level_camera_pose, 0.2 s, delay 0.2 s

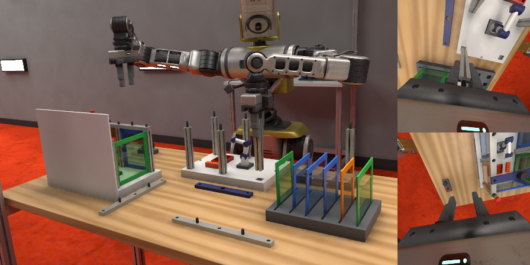R -280 162 1499, 0 100 0, -56 0 -83, 39. L 157 300 1165, 0 100 0, 56 -1 83, 20. Base. Camera 477, -2 24 97, 100 7 0
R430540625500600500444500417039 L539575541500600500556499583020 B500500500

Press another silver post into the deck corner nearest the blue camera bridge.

L539579541500600500556500583000
